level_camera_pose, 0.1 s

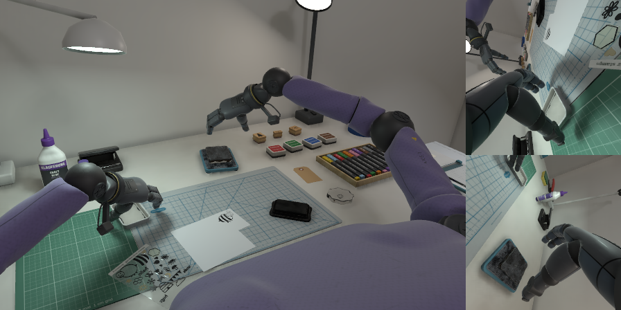R -7 398 945, -14 83 53, -98 -5 -17, 83, tips 17 -12 104, 26 92 107, 7 92 107. L -217 497 693, -28 83 48, -82 5 -57, 83, tips 17 11 104, 26 -92 107, 7 -92 107. Camera 535, 1 45 89, 100 -2 0
R498600486486583553402495483083t500500500i500500500m500500500 L446624423472583548418505443083t500500500i500500500m500500500

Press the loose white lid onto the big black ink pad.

L445628423
